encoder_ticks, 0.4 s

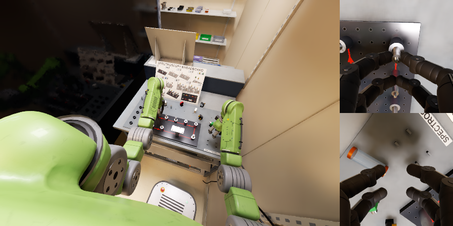R joints -10 5 47 59 124 143 -6, 542 -115 86, 0 0 -100, -77 64 0, 28, tips 18 -22 147, 18 22 147, -18 22 146, -18 -22 146. L joints 13 6 52 51 125 141 -63, 549 303 97, 0 0 -100, 100 9 0, 7, tips 18 12 146, 18 -12 146, -18 -6 144, -18 6 144. Torso joints 782. Base. Camera 103 30 761, 56 24 -80, 39 -92 0
1933,2102,2583,2717,3455,3676,1977,28,18,-22,147,18,22,147,-18,22,146,-18,-22,146,2194,2115,2640,2634,3475,3652,1336,7,18,12,146,18,-12,146,-18,-6,144,-18,6,144,782,0,0,2048

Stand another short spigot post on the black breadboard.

1933,2102,2583,2717,3455,3676,1977,28,18,-22,147,18,22,147,-18,22,147,-18,-22,146,2194,2118,2620,2642,3490,3631,1352,0,18,2,142,18,1,140,-18,1,140,-18,-1,140,782,0,0,2048
